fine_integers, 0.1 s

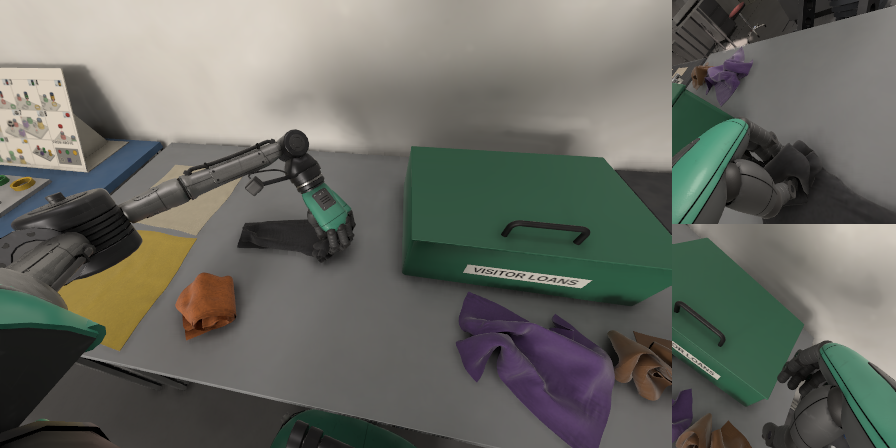R 427 -374 283, 0 0 -100, 98 21 0, 47, tips 15 16 124, 21 78 125, 4 78 125, -13 78 122, -27 80 109. L 463 178 22, 1 0 -100, 48 88 1, 8, tips 16 -39 123, 21 -62 125, 4 -63 124, -13 -60 122, -28 -61 109. Base. Head 19 40. Camera 141 28 478, 62 25 -74, 32 -95 -5
42662,-37424,28307,-19692,-24473,40,4665,1451,1608,12446,2099,7776,12541,416,7770,12494,-1296,7788,12194,-2745,7986,10949,46336,17779,2245,7741,30381,73,846,1618,-3915,12252,2122,-6228,12474,382,-6293,12440,-1291,-5986,12162,-2785,-6055,10922,0,0,0,3309,7004

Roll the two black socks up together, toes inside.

42655,-37418,28311,-19692,-24474,40,4676,1461,1585,12446,2096,7782,12539,419,7777,12491,-1293,7800,12194,-2739,8004,10947,46317,17702,2613,7763,30476,-686,0,1704,-5232,11737,2074,-5262,12177,395,-5973,12333,-1282,-5891,12125,-2774,-6121,10924,5,-3,0,3303,7004
